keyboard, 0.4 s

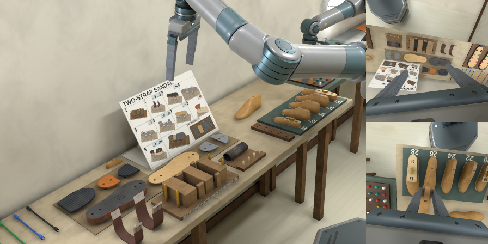R 534 888 2087, -1 100 1, -72 0 -69, 32. L -49 511 1362, -18 98 9, -44 0 -90, 128. Base. Camera 1001, -4 46 89, 100 8 0

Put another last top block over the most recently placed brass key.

R> d78 f6 s9 q1 x4
